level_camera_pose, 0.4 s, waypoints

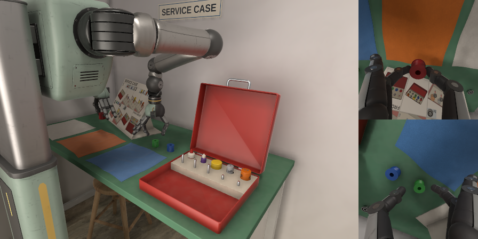R -105 396 995, 0 100 0, -100 0 -6, 54, tips 0 -37 145, 23 98 133, 0 35 147, -23 102 129. L -398 345 1121, 0 100 -1, -79 0 62, 27, tips 0 23 144, 23 -84 143, 0 -22 146, -23 -84 143. Base. Camera 481, 1 31 95, 100 -2 0
R474599499500600500400500494054t500500500i500500500m500500500r500500500 L400586530500600499421500562027t500500500i500500500m500500500r500500500 B500500500

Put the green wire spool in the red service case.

R473608506500600500400500494055i500504496 L400586530500600499421500562013t500493498i500496497m500511496r500496497
